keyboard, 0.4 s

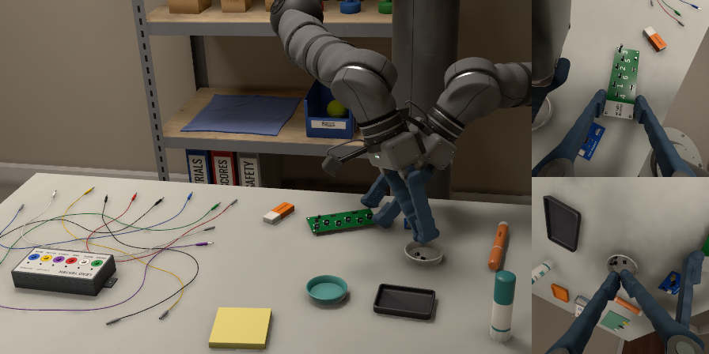R 202 602 957, 34 91 -25, -25 34 91, 2. L 147 624 1078, -62 78 -12, -19 0 98, 48. Camera 644, -3 46 89, 100 7 0

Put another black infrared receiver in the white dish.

R> f7 s1 z15 L> x10
